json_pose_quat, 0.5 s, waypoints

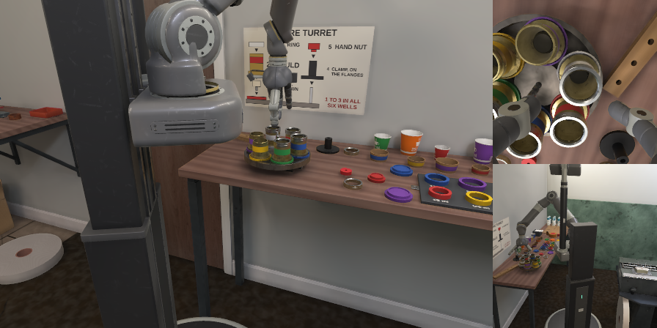R 323 444 153, 0 1 -100, 31 95 1, 74, tips 0 -49 176, 30 123 158, 0 48 178, -30 124 158. Base. Camera 115 -693 458, 8 92 -39, 100 -9 -1
{"arm": {"position": [0.323, 0.444, 0.153], "rotation": [0.000, 0.158, 0.987, 0.003], "gripper": 0.074, "thumb": [0.000, -0.049, 0.176], "index": [0.030, 0.123, 0.158], "middle": [0.000, 0.048, 0.178], "ring": [-0.030, 0.124, 0.158]}, "base": [0.000, 0.000, 0.000]}

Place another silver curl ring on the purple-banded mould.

{"arm": {"position": [0.424, 0.307, 0.158], "rotation": [0.003, -0.105, 0.994, 0.001], "gripper": 0.077, "thumb": [0.000, -0.051, 0.176], "index": [0.030, 0.124, 0.157], "middle": [0.000, 0.049, 0.178], "ring": [-0.030, 0.125, 0.157]}}
